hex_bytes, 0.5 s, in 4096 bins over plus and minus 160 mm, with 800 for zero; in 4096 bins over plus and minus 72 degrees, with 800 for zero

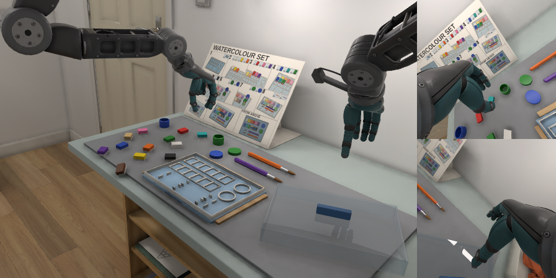R 323 327 733, 0 100 -1, 56 1 83, 96, tips 15 -12 123, 21 106 124, 4 106 125, -13 107 122. L -10 367 1075, 0 100 0, -76 0 -65, 36, tips 15 -21 124, 23 -72 126, 6 -73 125, -10 -40 67. Base. Camera 507, 1 41 91, 100 -3 0

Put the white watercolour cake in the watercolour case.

8008008008008008000008008008008008008008008008008008008008008008008008008009F78008008008008008008008008008008008007C35A596D
